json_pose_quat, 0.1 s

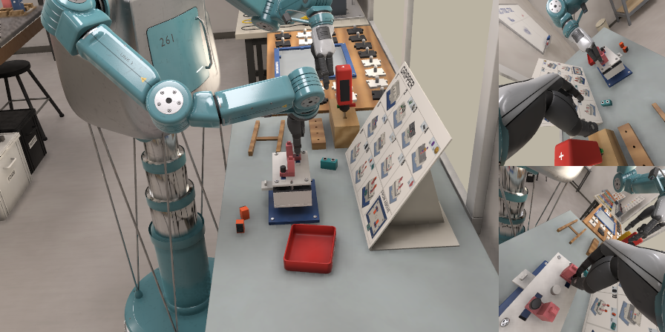R 432 12 940, -3 -1 -100, -50 87 0, 2, tips 15 34 124, 16 59 125, 7 44 69. L 393 242 1018, 0 0 -100, -64 77 0, 37, tips 15 -11 124, 15 -82 126, 6 -44 75. Base. Camera 1004 -1034 1599, -49 71 -51, 85 52 -9
{"right": {"position": [0.432, 0.012, 0.940], "rotation": [0.014, 0.258, -0.966, 0.003], "gripper": 0.002, "thumb": [0.015, 0.034, 0.124], "index": [0.016, 0.059, 0.125], "middle": [0.007, 0.044, 0.069]}, "left": {"position": [0.393, 0.242, 1.018], "rotation": [0.001, -0.338, 0.941, 0.001], "gripper": 0.037, "thumb": [0.015, -0.011, 0.124], "index": [0.015, -0.082, 0.126], "middle": [0.006, -0.044, 0.075]}, "base": [0.000, 0.000, 0.000]}

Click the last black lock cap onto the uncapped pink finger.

{"right": {"position": [0.432, 0.012, 0.939], "rotation": [0.023, 0.258, -0.966, -0.001], "gripper": 0.000, "thumb": [0.015, 0.038, 0.123], "index": [0.016, 0.056, 0.124], "middle": [0.007, 0.043, 0.070]}, "left": {"thumb": [0.015, -0.012, 0.124], "index": [0.015, -0.083, 0.126]}}
